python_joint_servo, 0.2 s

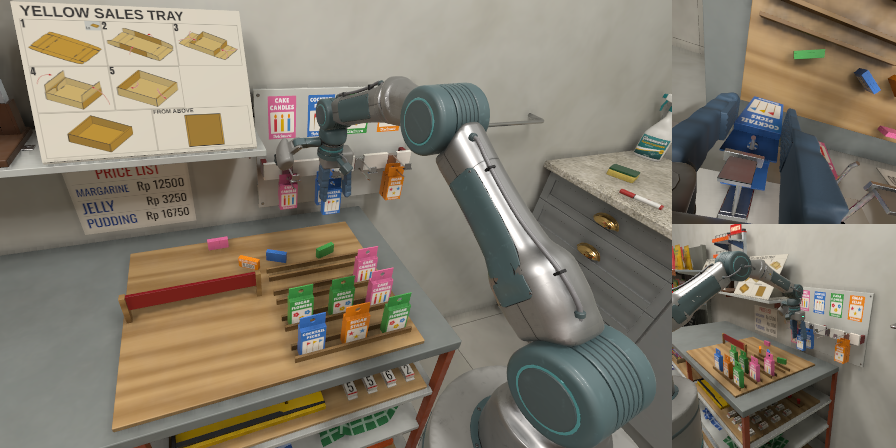R joints 3 51 62 -1 61 7, 761 -35 963, 11 -2 -99, 16 99 0, 54. Torso joints 168. Base. Camera -40 434 1507, 69 -44 -57, -49 -87 7
arm.servo_j([0.045, 0.885, 1.081, -0.012, 1.061, 0.120])
arm.gripper.move(0.054)
torso.move(0.168)
base.move(0.000, 0.000, 0.000)

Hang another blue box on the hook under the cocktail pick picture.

arm.servo_j([0.050, 0.959, 0.940, -0.006, 1.121, 0.105])
arm.gripper.move(0.053)
